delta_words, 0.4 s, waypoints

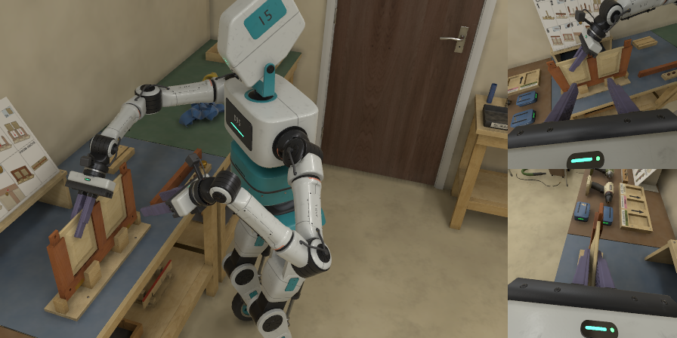R -480 972 1098, -24 69 -68, -95 -1 32, 12. L -239 842 1071, -73 53 42, 50 0 87, 66. Base. Camera 1194, 1 56 83, 100 -2 0

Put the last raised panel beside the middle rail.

R left 1 down 9 away 1 tipaway 0 close 12 L right 0 B500500500
